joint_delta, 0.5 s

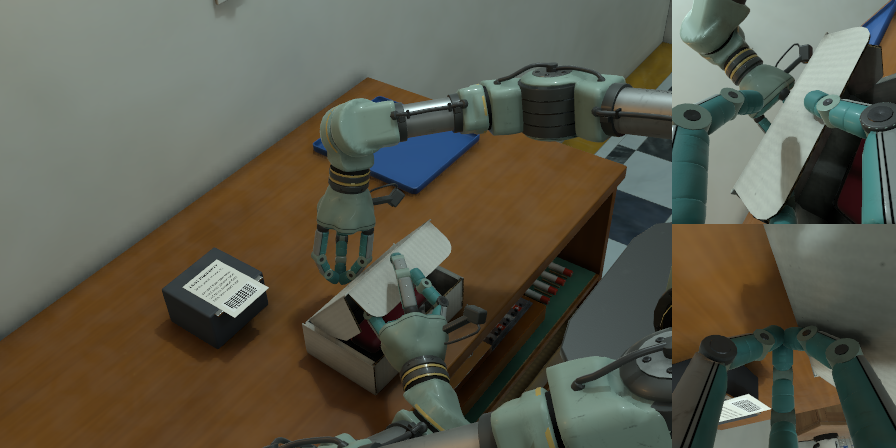R joints 75 8 -80 55 114 -92 -59, 609 4 80, -3 28 -96, -65 73 23, 0, tips 0 -8 146, 4 4 146, -8 4 146. L joints 65 37 -122 117 -50 -76 -149, 481 24 164, 73 -67 17, -54 -70 -46, 38, tips 0 27 146, 23 -14 146, -23 -14 147. Torso joints 410. Base. Camera -29 674 963, 53 -55 -65, -77 -63 -9

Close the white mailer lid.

R499500500500499501500500t500502498i497499498m504498498 L346456645511629366537498t500501500i499500500m507498497 B500500500
